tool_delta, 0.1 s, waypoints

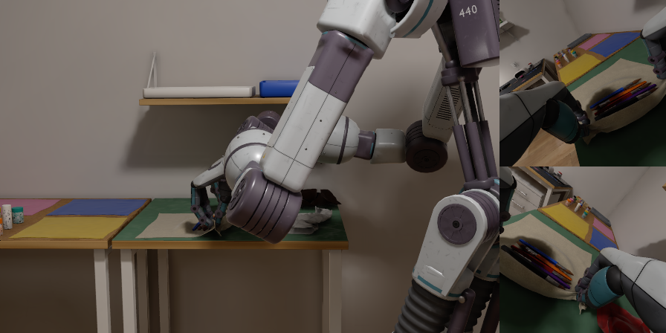R -73 399 2065, -2 100 7, -98 -3 17, 0, tips 21 49 154, 32 63 155, 5 59 153. L -103 399 1836, -2 100 7, 99 3 -17, 0, tips 21 -46 154, 31 -63 155, 6 -61 154. Base. Camera 1202, 0 14 99, 100 1 0

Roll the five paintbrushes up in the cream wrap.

R500505493500501500500t502520493i497486494m501496498 L499495492499502500501t503479492i498514494m501504498 B500500501
